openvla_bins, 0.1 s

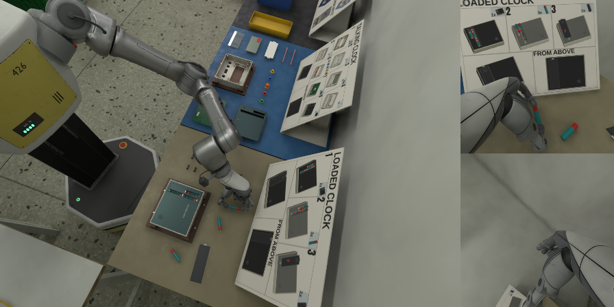R -359 243 293, 97 -5 25, 14 93 -34, 104, tips 9 -10 133, 25 112 135, 7 113 135, -11 113 131. L 14 186 775, -13 81 57, -99 -16 0, 25, tips 15 -22 122, 17 -78 123, 7 -48 68, -11 -46 61. Camera 1585, 7 -41 -91

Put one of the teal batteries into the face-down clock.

128 128 128 128 128 128 255 128 128 128 128 128 128 128 128 128 128 128 128 120 124 122 128 130 129 26 128 128 128 128 128 128 128 128 128 128 128 128
